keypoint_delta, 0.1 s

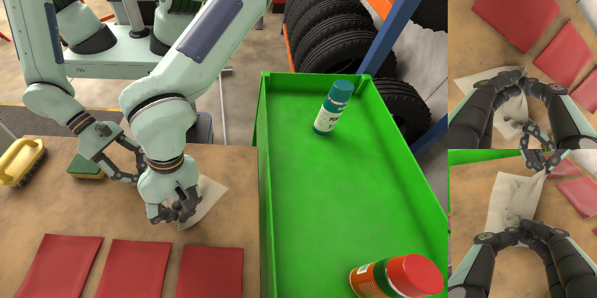R -241 516 302, 62 70 -35, -49 -1 -87, 0, tips 0 -4 173, 15 4 176, -15 3 175. L -121 480 175, -9 98 -17, -76 -18 -62, 0, tips 0 3 176, 15 -11 180, -15 -15 174. Camera 1345, -2 80 60, 100 2 0

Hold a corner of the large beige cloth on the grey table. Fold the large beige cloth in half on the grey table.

R500507501499501501499502501t500520488i500482491m500483492 L518498497502500497498501501t500474484i500530486m500506498
